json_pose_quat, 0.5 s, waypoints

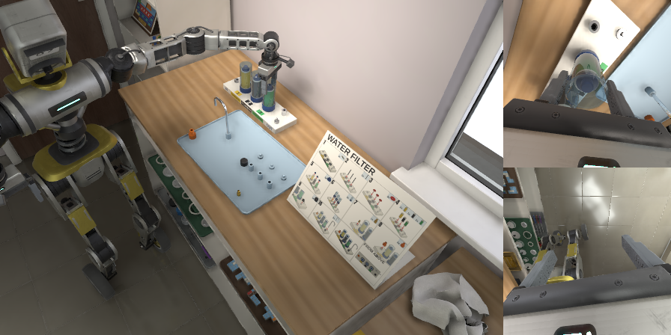R 288 -283 298, 0 0 -100, 0 -100 0, 110. L 296 725 148, 0 0 -100, 16 -99 0, 63. Base. Camera 1129 -305 1111, -45 50 -74, 74 67 0
{"right": {"position": [0.288, -0.283, 0.298], "rotation": [0.000, -1.000, 0.001, 0.000], "gripper": 0.110}, "left": {"position": [0.296, 0.725, 0.148], "rotation": [0.002, -0.997, -0.079, -0.001], "gripper": 0.063}, "base": [0.000, 0.000, 0.000]}

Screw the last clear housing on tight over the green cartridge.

{"left": {"position": [0.296, 0.725, 0.147], "rotation": [0.001, -0.831, -0.556, 0.000]}}
